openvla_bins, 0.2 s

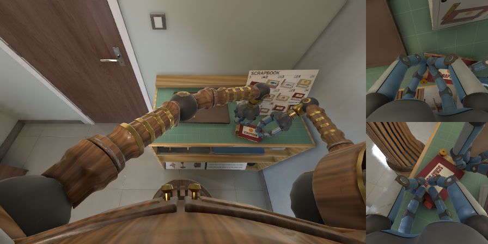R 482 65 890, -71 56 43, 17 -45 88, 17, tips 0 -18 179, 18 -1 179, 0 18 179, -18 0 179. L 374 -8 927, 0 50 87, 83 -49 28, 7, tips 0 13 175, 14 0 177, -1 -14 177, -16 2 177. Base. Camera 849, 0 -50 -87

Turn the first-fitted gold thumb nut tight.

128 128 128 128 128 128 34 128 128 128 128 128 128 128 128 128 128 128 128 128 127 127 128 128 128 0 128 133 131 135 128 133 128 121 133 121 128 133 128 128 128
